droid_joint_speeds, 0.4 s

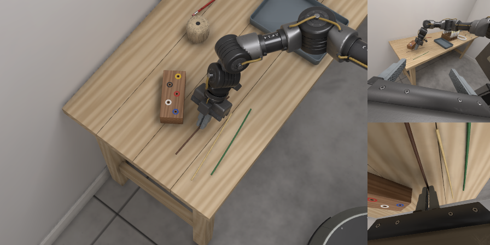R joints 66 53 -68 70 -65 -1 59, 626 -432 44, 32 29 -90, -67 74 0, 5. L joints 66 46 -36 126 -59 18 -96, 450 97 368, 6 -93 -37, -100 -3 -9, 110. Torso joints 776. Camera 742 267 1751, -3 -38 -92, -99 13 -2

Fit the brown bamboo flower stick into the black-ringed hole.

[0.03, 0.01, 0.01, 0.03, -0.04, -0.01, 0.03, 1.00, 0.00, 0.00, 0.00, 0.00, 0.00, 0.00, 0.00, 0.00, 0.000]
